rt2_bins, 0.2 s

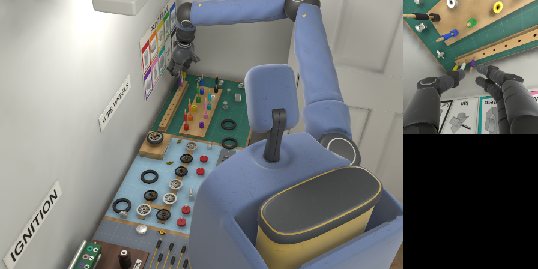R 975 -203 135, 33 -5 -94, -29 94 -15, 22, tips 0 -23 177, 15 22 178, -15 21 178. Base. Camera -551 519 1249, 66 -36 -66, -47 -88 1

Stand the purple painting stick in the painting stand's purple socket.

0 134 126 102 129 128 128 217 128 128 128 128 128 128 128 128 128 128 128 128
